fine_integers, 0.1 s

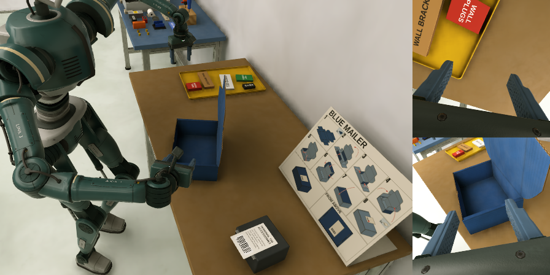R 534 -206 1046, 0 93 -37, 100 1 1, 65. L 318 511 989, -1 -1 -100, -74 -67 1, 76. Base. Camera 742 -889 1763, -14 74 -66, 97 23 4
53439,-20594,104582,-14744,-14870,-10088,6517,31847,51080,98925,28608,-12740,-32,7615,0,0,0

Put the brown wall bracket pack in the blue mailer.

53451,-20557,104569,-14743,-14874,-10076,6517,31860,51103,98889,28605,-12739,-20,7615,911,3039,-706
